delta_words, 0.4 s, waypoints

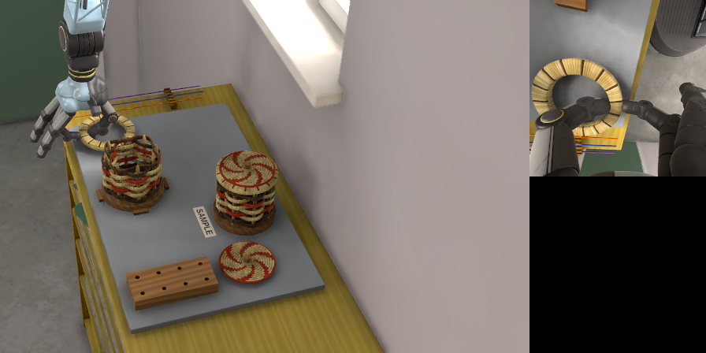R -347 1281 1604, -5 100 -2, -90 -6 -44, 15, tips 0 -23 157, 30 107 170, 0 15 159, -30 108 169. Base. Camera 1315, 4 65 76, 100 -7 0

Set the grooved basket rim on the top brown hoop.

R right 14 up 82 near 28 ccw 2 tipright 1 close 14t500508497i500490505m500487494r500486507 B500500500
